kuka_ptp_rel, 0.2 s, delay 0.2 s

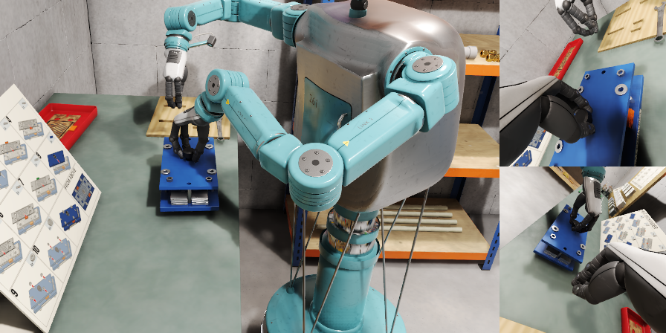R joints 92 84 -81 125 101 -56 -18, 419 -282 131, 0 1 -100, 56 83 0, 0, tips 14 39 123, 22 48 125, 4 50 125. L joints 76 15 -70 107 54 -73 23, 459 -71 93, 3 -1 -100, -49 87 -2, 16, tips 13 -30 124, 24 -60 126, 5 -63 126. Torso joints 246. Base. Camera 799 901 635, -40 -78 -49, -90 43 5

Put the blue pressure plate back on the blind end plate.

L: PTP_REL {A1 -0.33, A2 0.18, A3 -0.16, A4 -0.02, A5 -0.26, A6 0.30, A7 -0.15}
L: GRIP(0.9)
